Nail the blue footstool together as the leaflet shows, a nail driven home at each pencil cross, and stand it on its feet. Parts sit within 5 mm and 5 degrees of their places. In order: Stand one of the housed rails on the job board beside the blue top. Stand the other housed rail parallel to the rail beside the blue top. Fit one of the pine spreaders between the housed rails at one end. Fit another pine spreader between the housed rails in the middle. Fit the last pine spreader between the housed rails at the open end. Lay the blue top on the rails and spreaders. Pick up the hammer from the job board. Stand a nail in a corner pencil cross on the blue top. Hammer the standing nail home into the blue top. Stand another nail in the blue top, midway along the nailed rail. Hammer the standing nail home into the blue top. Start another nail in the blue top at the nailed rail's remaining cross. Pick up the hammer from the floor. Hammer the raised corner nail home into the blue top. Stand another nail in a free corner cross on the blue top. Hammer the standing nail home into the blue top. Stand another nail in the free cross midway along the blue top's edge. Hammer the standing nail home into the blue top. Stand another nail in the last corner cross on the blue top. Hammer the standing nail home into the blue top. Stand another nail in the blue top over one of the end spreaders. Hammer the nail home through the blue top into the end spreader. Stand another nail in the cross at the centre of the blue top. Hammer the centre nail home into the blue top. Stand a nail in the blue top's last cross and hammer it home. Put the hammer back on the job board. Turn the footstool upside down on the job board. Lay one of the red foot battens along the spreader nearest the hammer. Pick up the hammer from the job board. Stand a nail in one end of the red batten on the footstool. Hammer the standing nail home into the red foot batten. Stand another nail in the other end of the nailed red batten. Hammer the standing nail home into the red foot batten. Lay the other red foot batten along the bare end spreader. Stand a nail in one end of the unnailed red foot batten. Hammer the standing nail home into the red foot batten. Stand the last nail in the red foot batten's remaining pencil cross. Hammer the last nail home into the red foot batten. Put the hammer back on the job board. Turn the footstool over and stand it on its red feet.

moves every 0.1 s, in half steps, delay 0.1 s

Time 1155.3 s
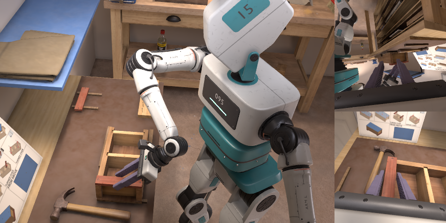C542 R472759443429571501505503600052e490677502 L519766387456529585411501453041e610735372

hold
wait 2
R500478500 L500482500
R500456500 L500460500
R500446500 L500442500
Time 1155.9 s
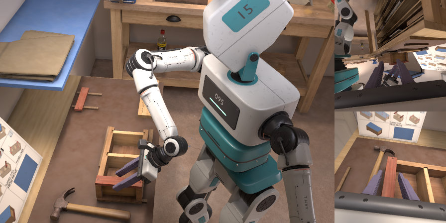C542 R472756443429571501504504600052e490675504 L519764387456529585411501454041e611733371

R500452500 L500434500
R498472501 L500440500
L500454500
R500500500 L500474500
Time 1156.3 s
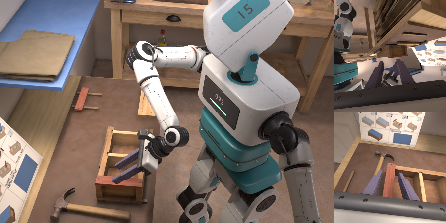C542 R472748443429571501504503600052e490671505 L519751387456530585412501453041e613729369

hold
hold
hold
B500500496
